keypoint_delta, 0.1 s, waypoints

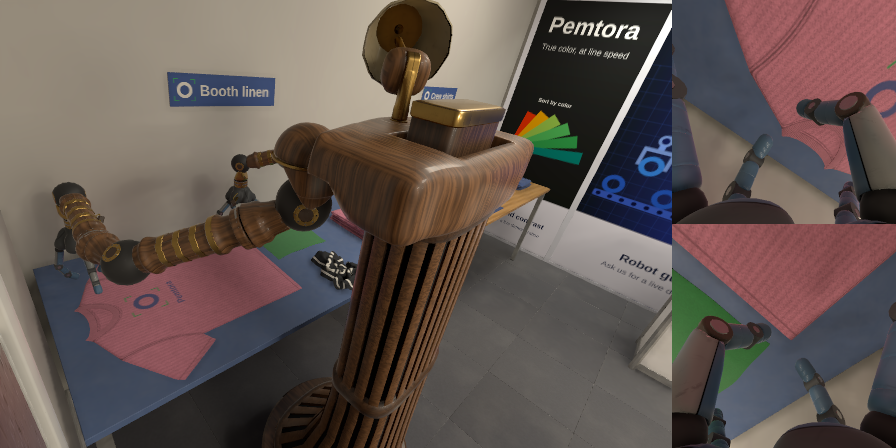R -341 801 1428, 0 100 1, -68 0 73, 50, tips 0 -35 179, 146 0 157, 0 35 179, -146 0 157. L -739 801 951, 0 100 0, 73 0 69, 50, tips 0 35 179, 145 0 158, 0 -35 178, -143 0 160. Base. Camera 1703, 7 47 88, 99 -14 0

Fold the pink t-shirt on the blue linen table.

R500530500503500497497501504i500500500m500500501r500500500 L501531500502500503496500496t500501500i501500499m500500500r497500497 B500499500
